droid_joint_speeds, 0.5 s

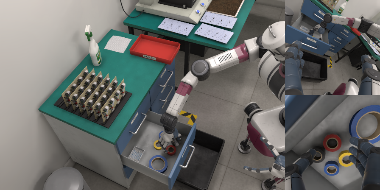R joints 112 14 71 50 98 60 -154, 767 -124 91, -1 9 -100, 99 16 0, 74, tips 0 -47 145, 23 45 147, 0 45 147, -23 45 147. L joints 129 105 55 143 -13 -18 12, 481 198 376, 47 -85 -23, -67 -52 53, 126, tips 0 76 145, 23 -74 147, 0 -74 147, -23 -74 147. Torso joints 12. Camera 1042 614 1522, -12 -63 -77, -95 29 -9

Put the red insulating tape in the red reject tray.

[-0.24, -0.17, 0.04, -0.45, 0.03, -0.10, -0.26, 0.41, 0.000, 0.000, 0.000, 0.000, 0.000, 0.000, 0.000, 0.000, 0.000, 0.000, 0.000, 0.000, 0.00, 0.00, 0.00, 0.00, 0.00, 0.00, 0.00, 0.00, 0.000, 0.000, 0.000, 0.000, 0.000, 0.000, 0.000, 0.000, 0.000, 0.000, 0.000, 0.000, 0.000]
